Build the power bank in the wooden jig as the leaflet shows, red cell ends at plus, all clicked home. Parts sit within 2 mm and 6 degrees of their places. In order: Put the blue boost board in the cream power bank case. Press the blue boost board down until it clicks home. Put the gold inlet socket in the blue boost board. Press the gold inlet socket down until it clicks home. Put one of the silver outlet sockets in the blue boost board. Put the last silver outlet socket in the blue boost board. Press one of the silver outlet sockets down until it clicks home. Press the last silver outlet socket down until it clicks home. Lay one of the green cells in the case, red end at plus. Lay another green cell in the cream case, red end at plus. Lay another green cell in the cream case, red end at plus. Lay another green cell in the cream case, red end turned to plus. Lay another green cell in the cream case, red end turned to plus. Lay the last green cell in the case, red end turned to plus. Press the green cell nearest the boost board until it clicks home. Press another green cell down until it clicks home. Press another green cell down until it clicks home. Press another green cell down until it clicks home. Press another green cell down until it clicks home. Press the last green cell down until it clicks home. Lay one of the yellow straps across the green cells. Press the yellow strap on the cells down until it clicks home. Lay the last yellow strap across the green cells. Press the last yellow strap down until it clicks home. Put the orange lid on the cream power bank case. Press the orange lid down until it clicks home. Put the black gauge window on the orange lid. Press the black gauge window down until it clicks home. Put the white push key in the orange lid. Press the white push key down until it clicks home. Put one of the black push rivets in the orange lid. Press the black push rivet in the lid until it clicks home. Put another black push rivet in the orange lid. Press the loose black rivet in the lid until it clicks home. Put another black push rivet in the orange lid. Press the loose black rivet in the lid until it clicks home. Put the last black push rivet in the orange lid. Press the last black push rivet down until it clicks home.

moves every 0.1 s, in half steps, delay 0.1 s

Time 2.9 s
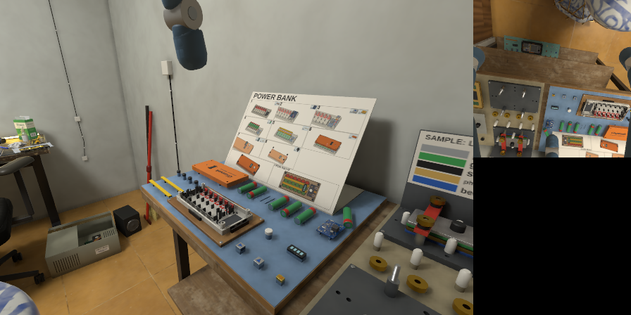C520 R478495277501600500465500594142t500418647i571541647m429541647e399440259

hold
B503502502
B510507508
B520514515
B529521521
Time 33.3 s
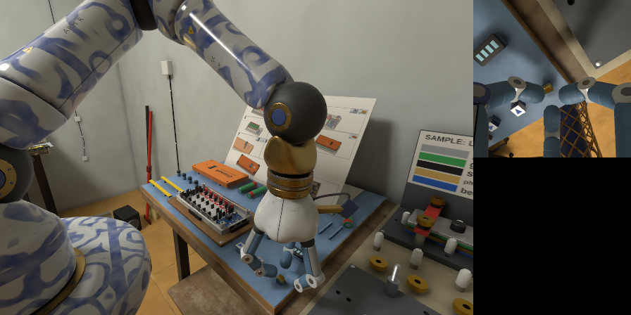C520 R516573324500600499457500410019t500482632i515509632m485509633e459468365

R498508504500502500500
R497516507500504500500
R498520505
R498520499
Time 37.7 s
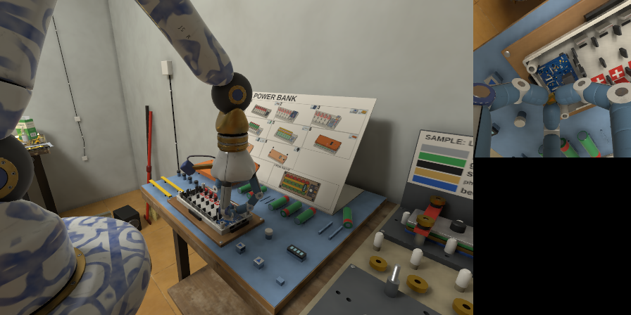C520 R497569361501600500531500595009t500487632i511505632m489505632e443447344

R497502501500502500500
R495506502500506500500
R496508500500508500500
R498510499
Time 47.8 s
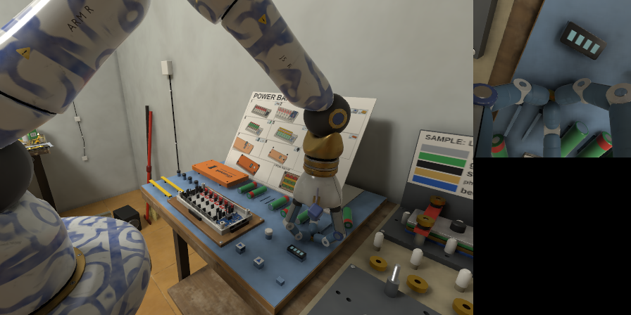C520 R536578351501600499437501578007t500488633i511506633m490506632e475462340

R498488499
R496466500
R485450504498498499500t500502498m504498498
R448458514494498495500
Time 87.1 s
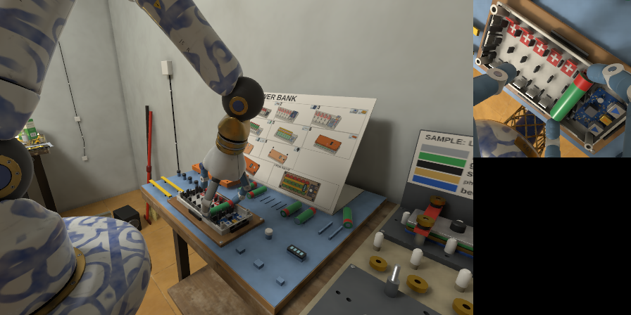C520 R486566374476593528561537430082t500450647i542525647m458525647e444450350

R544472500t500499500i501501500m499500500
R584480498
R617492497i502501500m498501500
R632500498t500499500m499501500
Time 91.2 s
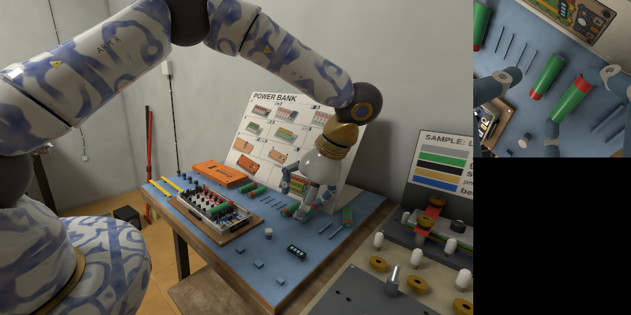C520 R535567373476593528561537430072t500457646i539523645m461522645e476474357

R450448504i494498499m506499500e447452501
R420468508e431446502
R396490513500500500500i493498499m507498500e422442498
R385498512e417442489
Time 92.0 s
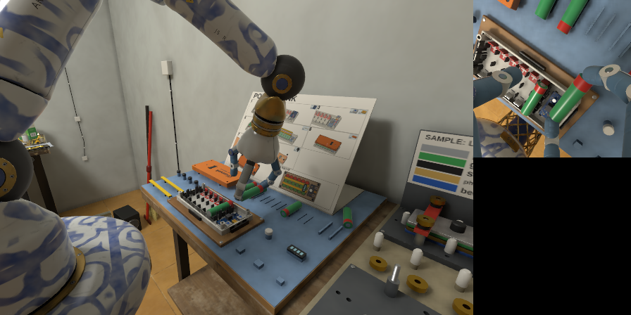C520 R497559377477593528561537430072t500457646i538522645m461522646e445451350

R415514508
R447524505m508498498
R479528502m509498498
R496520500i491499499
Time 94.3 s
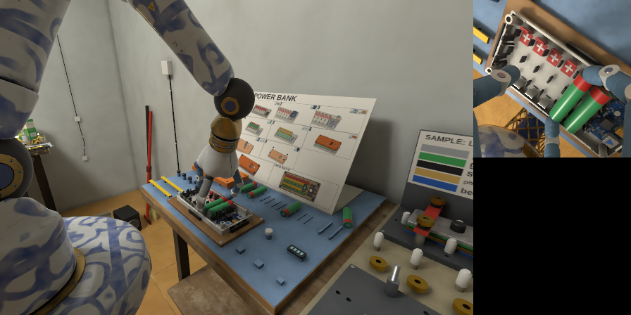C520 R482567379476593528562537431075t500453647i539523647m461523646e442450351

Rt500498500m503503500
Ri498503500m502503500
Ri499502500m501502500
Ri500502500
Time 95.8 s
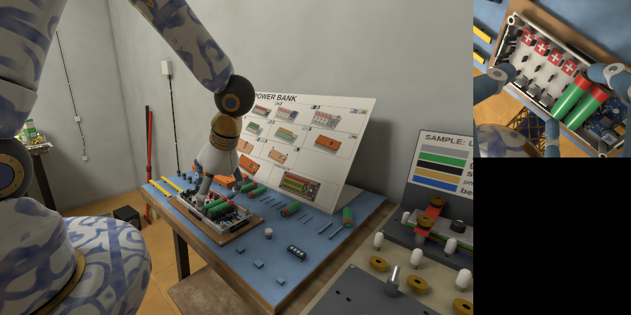C520 R482564379476593528562537431083t500450647i543525647m457525647e440449349

R550478564498500499500
R567492587498502499500t500499500i501501500e525544568
R571498595499502497500
R569504592
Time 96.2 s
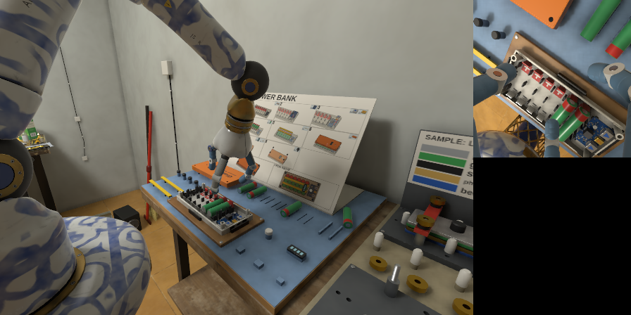C520 R493560394476593527562535430084t500450647i543525647m457525647e445457360

R562510582
R547520562501500498500
R527528534
R510526513
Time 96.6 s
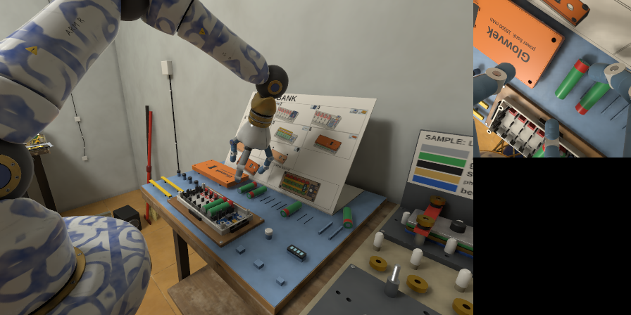C520 R505563409477594525562534430085t500449647i544526647m457525647e452467369

hold
hold
R500500500
hold
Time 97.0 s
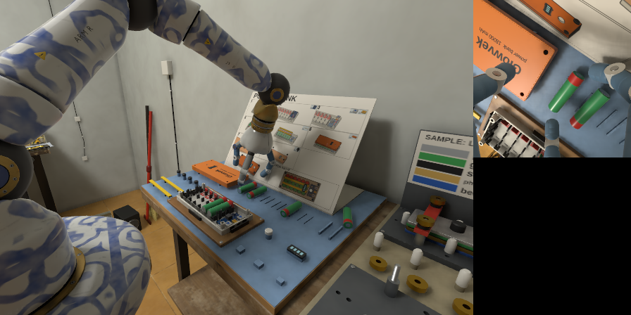C520 R506565410478594526562534430085t500449647i544526647m457525647e452468369

R495506498502502501500
R484514497503502503500
R482522496503500503500
R490528498
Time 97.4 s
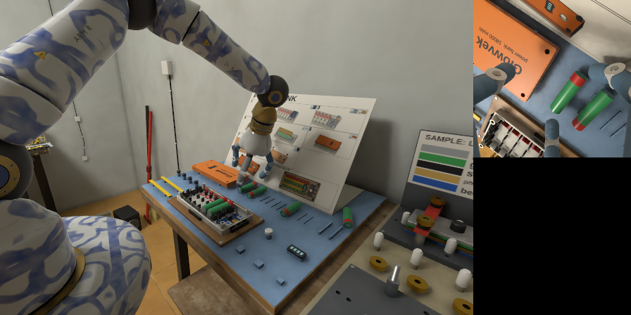C520 R503567410477593528561536430085t500449647i544526647m457525647e452468369

R498524499
hold
hold
Rt500503500i498498500m502499500
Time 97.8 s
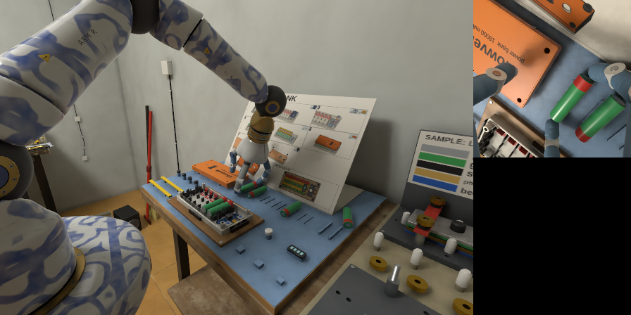C520 R503571410476593528561537430085t500449647i544526647m457525647e453469370

Rt500505500i496497500m504498500
Rt500505500
Rt500505500i496497500m504498500
Rt500501500i498499500m502499500
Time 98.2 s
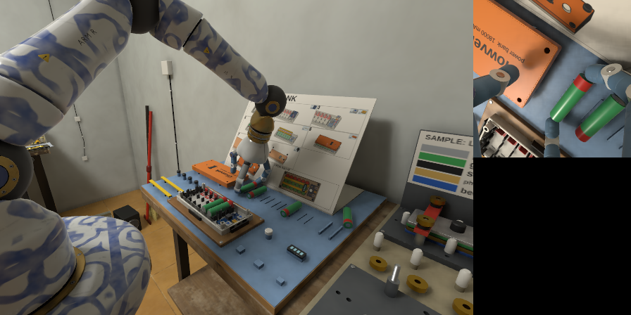C520 R503571410476593528561537430076t500454647i540523647m460523647e453469370

Rt500505499i494497499m506496499
Rt500505499i492496499m508496499
Rt500506500i492496499m508495499
Rt500504500i492496499m508496499
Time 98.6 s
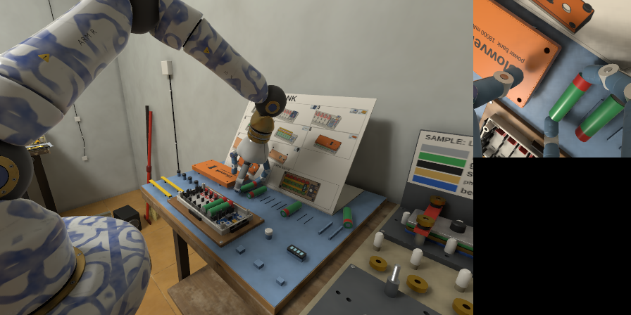C520 R503571410476593528561537430069t500460646i539520646m461521646e453469370

Rt500498499i498501498m502501498
hold
hold
Ri497501499m503501499
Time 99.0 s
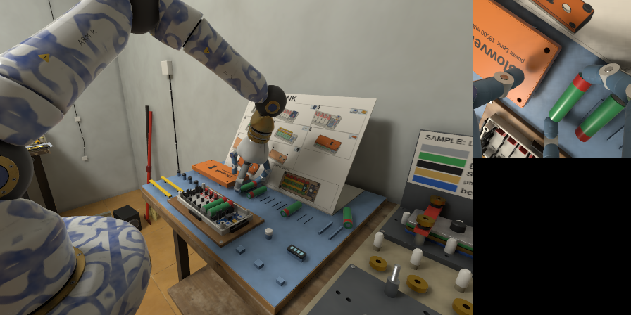C520 R503571410476593528561537430071t500458645i539521645m461521645e453469370

Ri496501499
Rm504500499
R500494500
R497488497i495499500m505499500
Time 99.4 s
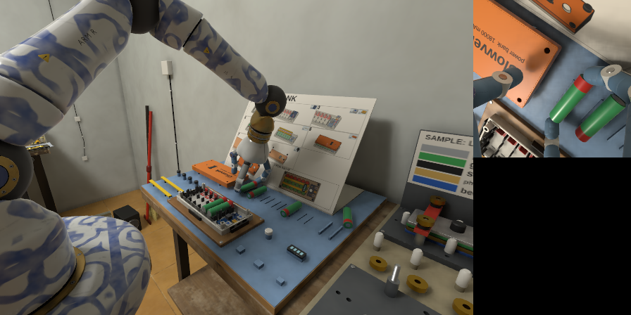C520 R503571410476593528561537430072t500458645i539523645m461522645e453469370

R487474485m505499500
R470464469e469464477
R444468440i494498500m506499500e454446460
R422478415e449434442
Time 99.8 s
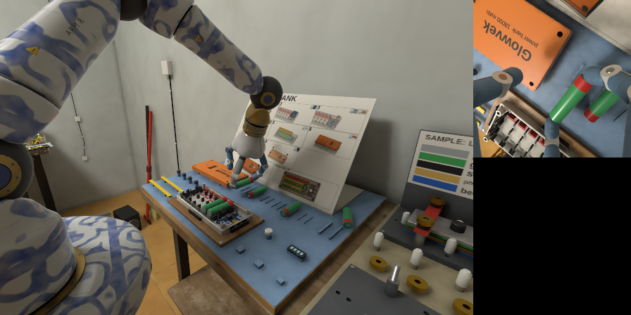C520 R496565403477593528561537430072t500458645i539523645m461522645e447461364

R414484407e450434430
R420490414m507498499e458444431
R441500436i493498499e473466448
R463508460e486484472
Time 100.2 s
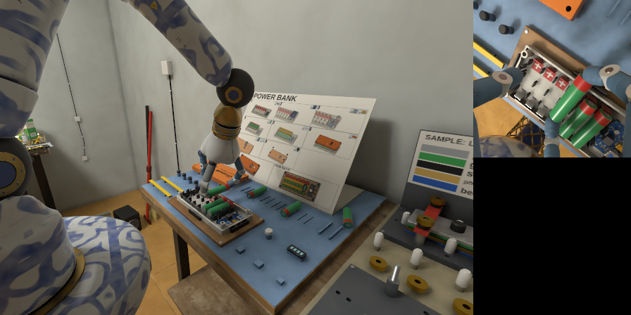C520 R480563385477593529561537430071t500458645i538522645m461522645e438449350

R482508481m508498499e495494491
hold
Ri492498499
Rm508498499
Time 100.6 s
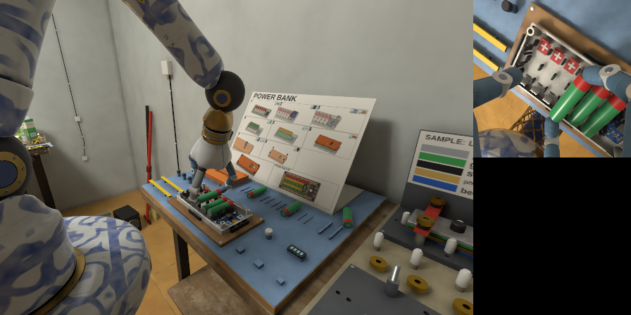C520 R478564383476593528561537430071t500458645i539522645m462522645e438448349

hold
R503504499m509498499
R503508499i491498499
R502510501
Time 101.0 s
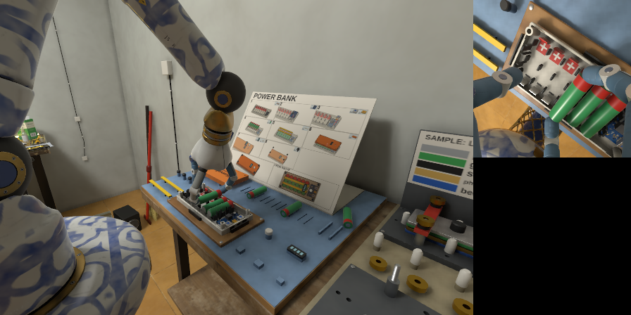C520 R478565383476593528561537430071t500458645i539521645m462521645e438449350

R500512500
R500512500
R500510500i490498498m510498498
hold
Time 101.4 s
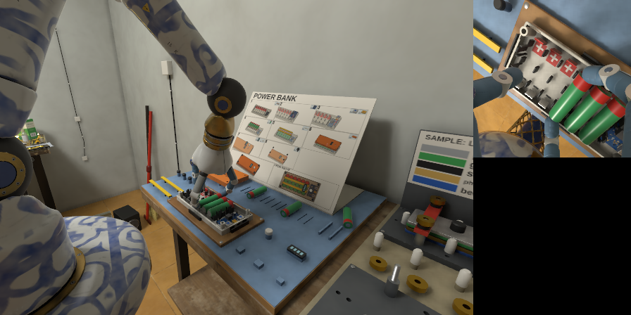C520 R478568383476593528561537430071t500458645i538521645m462521645e439450352

hold
hold
Ri490499499
Ri489499499m511499499
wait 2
Rm511499498
R500498500t500496501i491501500m508501500
R500496500t500496502i492501501
R500496500t500495502i494503501m506503501
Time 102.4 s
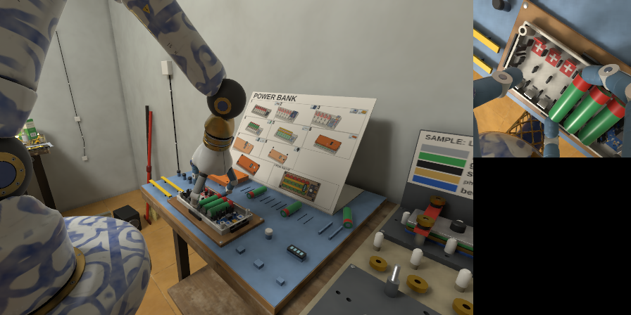C520 R478567383476593528561537430072t500456645i538522646m462522646e439450351

Rt500495501i496503501m504503501
Ri497503500m503503501
Ri498503500m502503500
Rm502502500
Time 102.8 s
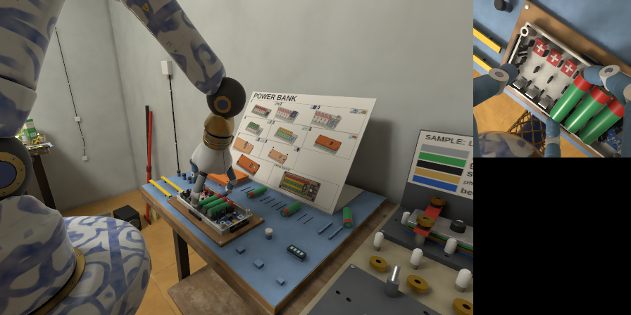C520 R478567383476593528561537430078t500451647i539524647m461524647e439450351

Ri499502500m501502500
Ri500502500m500501500
hold
Ri501501499m499501499
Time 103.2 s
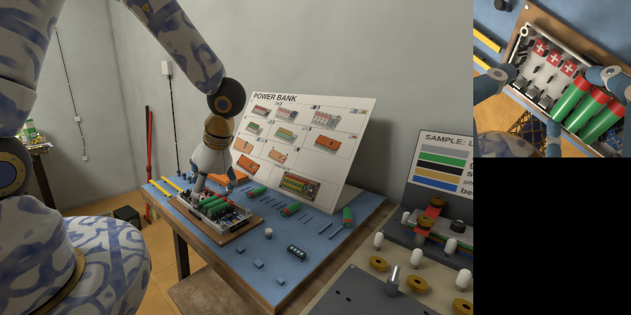C520 R478567383476593528561537430080t500450647i540526647m460526647e439450351

Ri501501499m499501499
Ri502500499m498500499
Ri503499500m498499500
Rm498499500
R500496500
R500492500
R504482502m499500500
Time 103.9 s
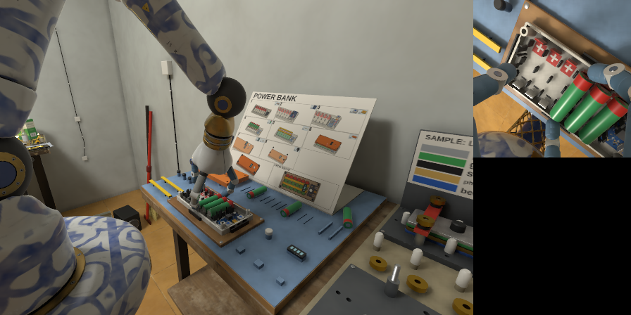C520 R478567383476593528561537430083t500450647i543525647m458525646e439450351

R510466507
R532464521i501500500m499500500
R564478539500498500500
R589492555t500499500i502501500m498501500
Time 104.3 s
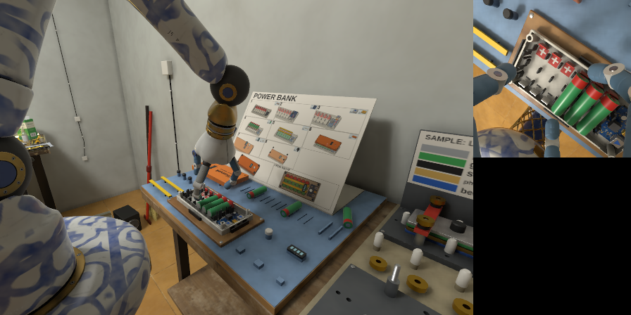C520 R483560386476593528561537430083t500450647i543525647m457525646e440450352

R597498563
R590502558
R580510551t500499500e550556544
R560520538e541548536
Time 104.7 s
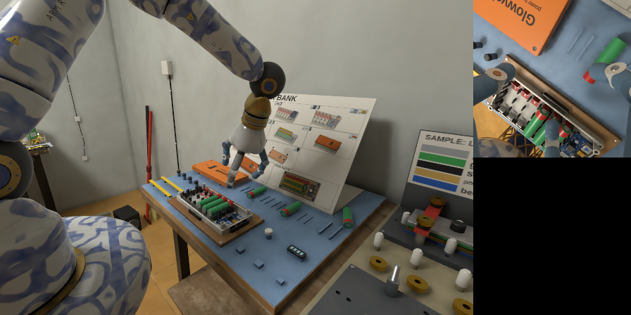C520 R503560398475593527562536430086t500449647i545526647m456526646e452462364

R533528519e526532520
R512524508e514516508
R504512502e504504502
hold
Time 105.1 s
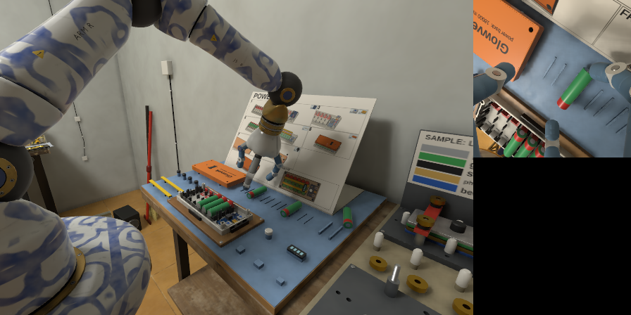C520 R509565402476593527562537431087t500449647i545526647m456526646e456467367

hold
hold
R500512500
R500524500
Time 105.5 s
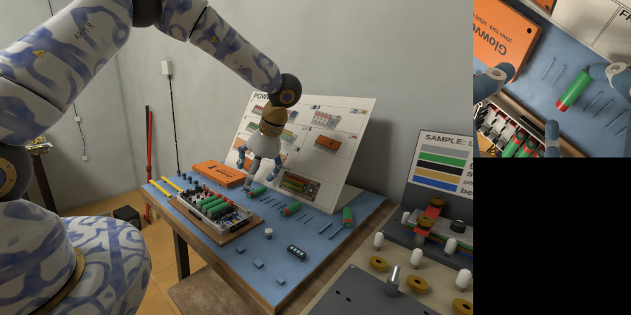C520 R509565402476593528562537431087t500449647i545526647m456526646e456467367

R501528498500502500500
R499524497
R499514497
hold
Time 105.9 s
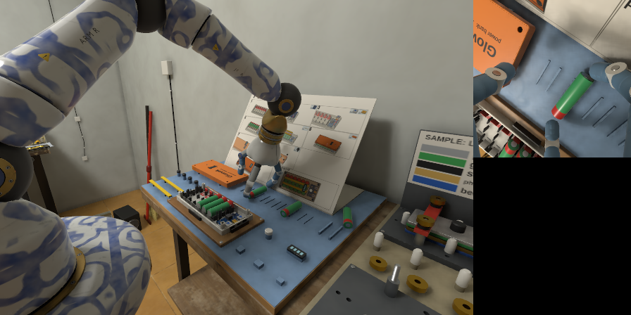C520 R509571402476593528561537430087t500449647i545526647m456526646e457469368

hold
R500500500t500503500i498499500m503498500
Rt500505500i496497500m504497500
Rm504497500
Rt500505500i496497500m504497500
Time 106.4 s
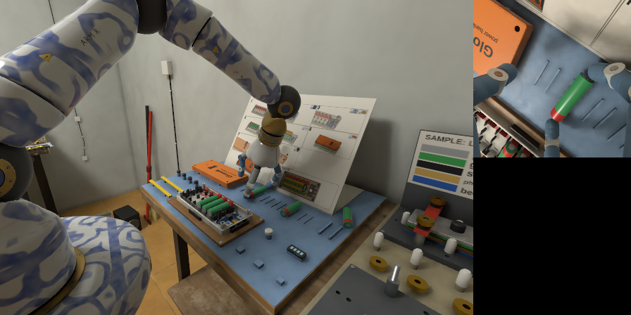C520 R509571402476593528561537430079t500453647i542524647m459524646e457469368

Rt500505498i496498499m504498499
Rt500502500i497499500m503499500
Rt500505499i493496499m507496499
Rt500504500i492496499m507496499
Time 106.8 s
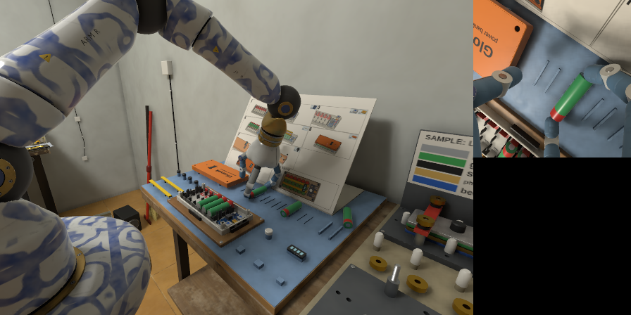C520 R509571402476593528561537430073t500457646i539522646m461522646e457469368

Rt500506499i491495499m509496499
Rt500498499i498500499m502501499
Ri498501499
Rt500496500
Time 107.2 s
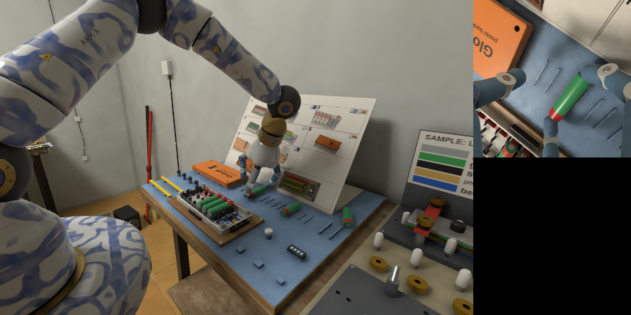C520 R509571402476593528561537430069t500460645i539520646m461521646e457469368

Ri496501499m503501499
Ri496501499
R500498500m504500499
R500494500i496500499
R500490500501498498500m505499499
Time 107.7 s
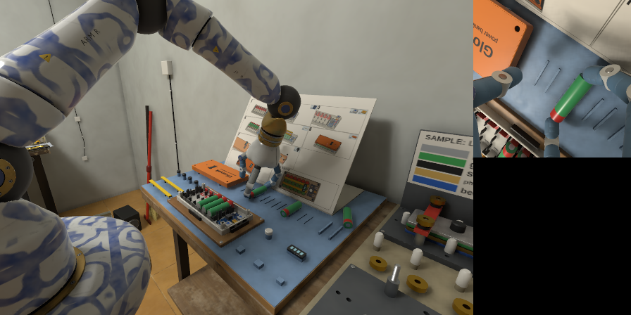C520 R509571402476593528561537430072t500457645i539523645m461522645e457469368

R495482496501484492500i495499499m505499499
R487478490502464486500
R476482485502440475500i494499499m506499499e467472490
R471490481501420468500i494498499
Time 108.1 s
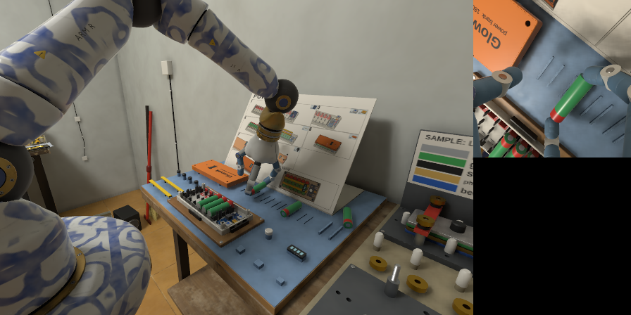C520 R507567401479594525576532443072t500457645i539522645m461522645e453464366

R468492479498408466500m506499500
R468492479494404469500
R467492476493402473500i493498499m507498500
R467492476489402475500
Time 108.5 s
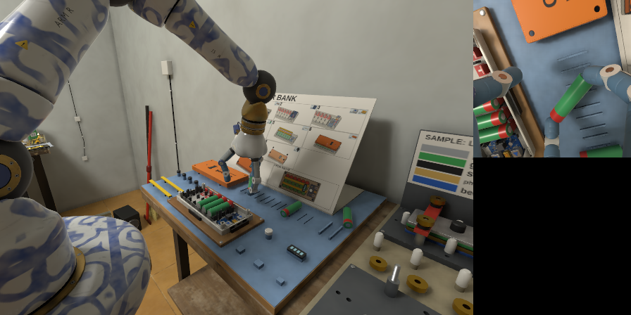C520 R501566396490599512599509506072t500457645i539522645m461522645e445457361

R469492477486402478500e462478483
R468494479484402482500i492498500m508498499e461480485
R466494478481402485500
R466492478479402488500
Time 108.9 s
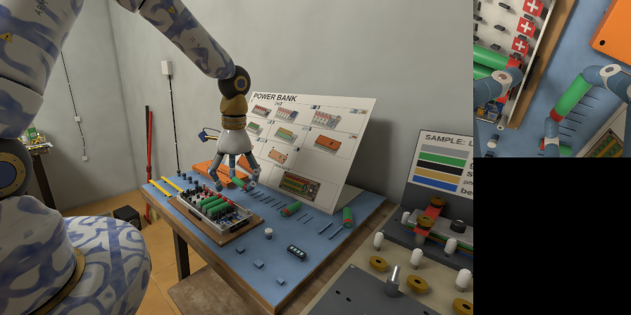C520 R494565391502600499570499571071t500457645i539522645m462521645e437452356

R468492479475404491500
R469494477472404494500i491499499m509499499
R467496476468404499500
R466494478466406502500
